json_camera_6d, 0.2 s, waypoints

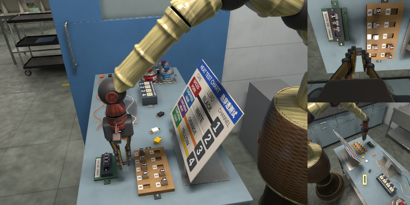R -104 205 836, 6 85 52, 99 -13 9, 15. Base. Camera 1566, -4 -85 -52
{"arm": {"position": [-0.104, 0.205, 0.836], "rotation": [-0.145, -0.503, 0.852, 0.987, -0.128, 0.092], "gripper": 0.015}, "base": [0.000, 0.000, 0.000]}

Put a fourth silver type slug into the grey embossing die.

{"arm": {"position": [-0.154, 0.194, 0.858], "rotation": [-0.145, -0.506, 0.850, 0.988, -0.124, 0.094], "gripper": 0.008}, "base": [0.000, 0.000, 0.000]}
